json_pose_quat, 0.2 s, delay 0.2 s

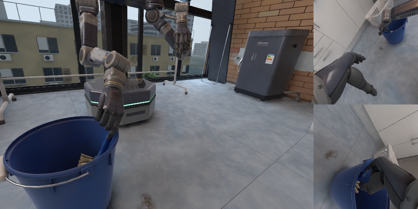R 640 -294 261, -6 -33 -94, 98 -17 0, 23, tips 15 20 124, 15 73 125, 7 43 73, -10 41 62, -21 39 58. L 449 128 507, 0 0 -100, -83 55 0, 96, tips 15 12 123, 21 -106 124, 4 -106 125, -13 -107 122, -28 -104 102. Camera 1068 -410 529, -76 53 -37, 55 83 6
{"right": {"position": [0.640, -0.294, 0.261], "rotation": [0.110, 0.754, 0.634, -0.132], "gripper": 0.023, "thumb": [0.015, 0.020, 0.124], "index": [0.015, 0.073, 0.125], "middle": [0.007, 0.043, 0.073], "ring": [-0.010, 0.041, 0.062], "little": [-0.021, 0.039, 0.058]}, "left": {"position": [0.449, 0.128, 0.507], "rotation": [0.001, 0.474, -0.881, 0.000], "gripper": 0.096, "thumb": [0.015, 0.012, 0.123], "index": [0.021, -0.106, 0.124], "middle": [0.004, -0.106, 0.125], "ring": [-0.013, -0.107, 0.122], "little": [-0.028, -0.104, 0.102]}}

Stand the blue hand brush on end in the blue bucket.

{"right": {"position": [0.635, -0.288, 0.320], "rotation": [0.111, 0.754, 0.634, -0.133], "gripper": 0.030, "thumb": [0.015, 0.013, 0.125], "index": [0.015, 0.080, 0.126], "middle": [0.006, 0.044, 0.074], "ring": [-0.010, 0.040, 0.065], "little": [-0.021, 0.039, 0.060]}}
